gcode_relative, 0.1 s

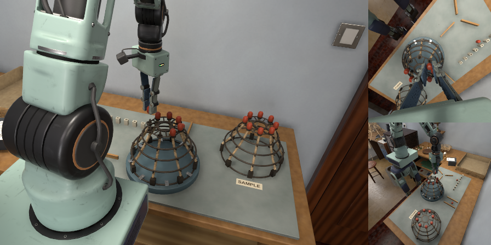R 440 15 255, 0 0 -100, 51 86 0, 17. Base. Camera -218 -219 686, 81 15 -57, 23 -97 8

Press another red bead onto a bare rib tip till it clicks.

G91 G1 X-0.3 Y-0.3 Z-4.9 A0.0 B0.0 C0.0 S0.0
